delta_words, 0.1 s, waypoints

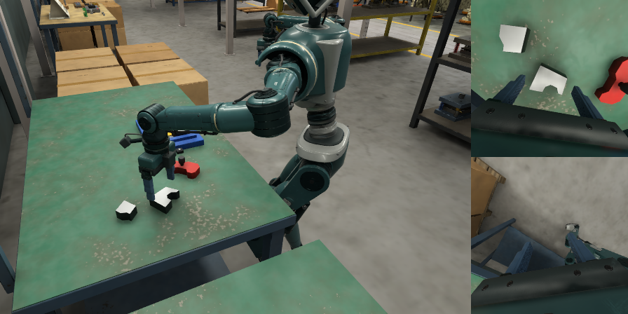R 169 494 1644, 1 100 1, 97 0 -26, 70. L -201 569 739, -1 100 0, 36 1 93, 93. Base. Camera 632, 1 54 84, 100 -1 0

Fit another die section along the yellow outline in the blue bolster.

R near 1 ccw 1 open 1 L left 1 down 5 away 1 close 3 B500500500
